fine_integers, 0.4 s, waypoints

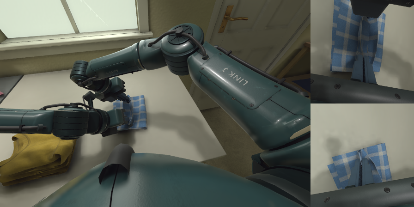R 501 24 834, 20 -47 -86, -11 -88 45, 3. L 382 33 839, 44 -45 -77, -18 -89 42, 2. Base. Head -14 49. Camera 105 -18 1227, 64 -16 -75, -24 -97 0
50111,2449,83414,26405,-863,2992,345,38157,3332,83915,25867,-1000,6695,184,0,0,0,-2392,8474

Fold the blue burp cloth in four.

50186,2714,82745,26348,-847,2944,104,38136,3727,82921,25810,-973,6737,0,1,8,0,-2414,8466
